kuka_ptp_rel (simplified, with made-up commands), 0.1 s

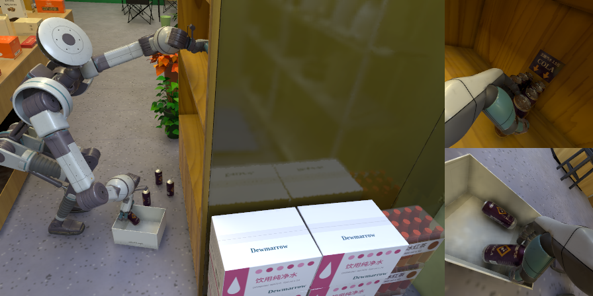R joints 70 27 -91 88 -137 88 -2, 404 -73 122, -11 28 -95, -32 -92 -24, 67, tips 21 15 153, 30 102 155, 6 102 154. L joints 148 23 -78 88 40 -88 140, 976 -21 1164, 75 -45 -49, -52 -86 -1, 63, tips 22 -16 153, 30 -100 155, 6 -100 154. Torso joints 170. Base. Camera 804 -1531 1657, 11 82 -56, 99 -8 7

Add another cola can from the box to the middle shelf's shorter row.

R: GRIP(64.5)
R: SET_thumb({thumb_x -0.1, thumb_y 2.3, thumb_z 0.0})
R: SET_index({index_x 0.0, index_y -1.8, index_z 0.0})
R: SET_middle({middle_x 0.0, middle_y -2.6, middle_z 0.1})
L: GRIP(63.1)
